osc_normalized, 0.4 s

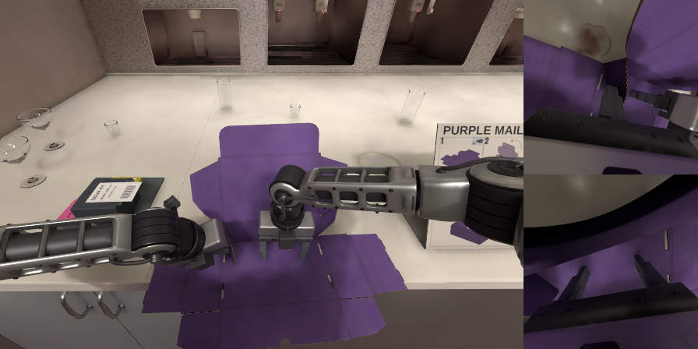R 455 -57 15, 0 0 -100, -4 -100 0, 81. L 443 80 50, 43 -35 -83, 12 -89 43, 0. Base. Head -1 38. Camera 123 -2 510, 79 -1 -62, -2 -100 0

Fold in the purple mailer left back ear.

[0.000, 0.000, 0.000, 0.000, 0.000, 0.000, -0.46, 0.197, -0.193, -0.013, 0.095, -0.122, -0.032, 1.00, 0.000, 0.000, 0.000, 0.000, 0.000]
